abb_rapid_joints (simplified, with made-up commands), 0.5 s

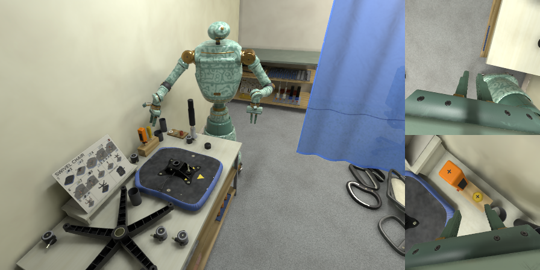R joints 23 41 -11 92 59 -109 96, 490 -470 868, 24 -29 -93, -79 -61 -1, 54. L joints 0 37 -11 123 68 -113 49, 365 301 840, 22 -2 -97, -26 -97 -3, 18. Torso joints 368. Base. Camera 1867 189 1745, -81 -16 -57, -16 99 -5
T_ROB_R: MoveAbsJ [22.8,40.7,-11.3,91.9,59.0,-109.1,95.7], v10, fine, tool0;
T_ROB_R: g_MoveTo 53.7;
T_ROB_L: MoveAbsJ [-0.1,37.2,-11.4,122.8,68.0,-112.6,49.3], v10, fine, tool0;
T_ROB_L: g_MoveTo 18.1;
Set_torso [367.9];
Set_base [0.0,0.0,0.0];

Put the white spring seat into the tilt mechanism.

T_ROB_R: MoveAbsJ [3.0,32.9,-0.7,101.7,64.1,-115.9,128.1], v400, fine, tool0;
Set_base [0.0,0.1,0.0];
